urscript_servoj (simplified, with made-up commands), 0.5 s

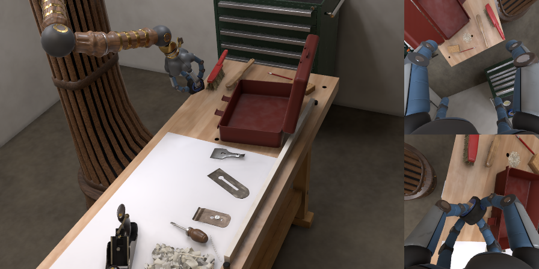R joints 55 81 -116 121 63 -49 102, 582 -118 153, 19 37 -91, 89 -46 0, 25, tips 0 -21 177, 42 0 178, 0 24 178, -38 0 178. L joints -35 107 88 75 -105 -96 -24, 796 267 539, 1 -1 -100, -95 -30 0, 195, tips 0 110 179, 110 0 179, 0 -110 179, -110 0 179. Torso joints 537. Camera 1497 -1628 1215, -41 68 -61, 89 45 -9
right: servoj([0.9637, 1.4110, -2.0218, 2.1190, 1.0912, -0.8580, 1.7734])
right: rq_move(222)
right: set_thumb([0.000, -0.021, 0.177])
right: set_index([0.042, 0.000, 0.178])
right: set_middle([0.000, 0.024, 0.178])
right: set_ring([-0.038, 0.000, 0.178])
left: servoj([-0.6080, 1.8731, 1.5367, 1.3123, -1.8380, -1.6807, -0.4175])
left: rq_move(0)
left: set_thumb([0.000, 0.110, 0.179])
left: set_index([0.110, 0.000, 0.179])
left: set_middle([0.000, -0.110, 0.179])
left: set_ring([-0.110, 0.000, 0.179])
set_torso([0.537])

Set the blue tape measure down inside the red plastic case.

right: servoj([0.9552, 1.4042, -2.0031, 2.1016, 1.0941, -0.8703, 1.7977])
right: rq_move(241)
right: set_thumb([0.000, 0.006, 0.159])
right: set_index([0.000, 0.000, 0.155])
right: set_middle([0.001, -0.015, 0.150])
right: set_ring([0.004, 0.000, 0.153])
